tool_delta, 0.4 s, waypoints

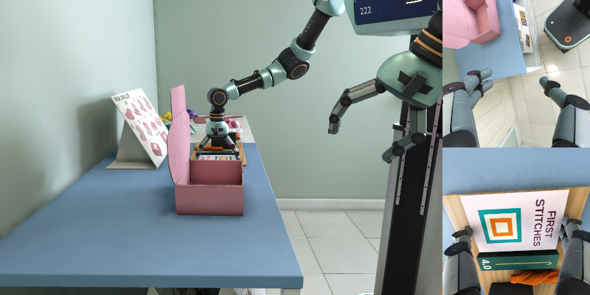R -16 354 1250, 0 100 0, -100 0 2, 126, tips 0 -81 142, 12 80 144, -12 80 144. L 231 118 528, -36 85 39, 84 47 -26, 79, tips 0 48 145, 12 -48 146, -12 -48 146. Base. Camera 373, 0 24 97, 100 0 0

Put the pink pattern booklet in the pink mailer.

R504499478500500499500t500514506i500489504m500489505 L500499500500500500501t500499500i500500500m500500500 B500500500
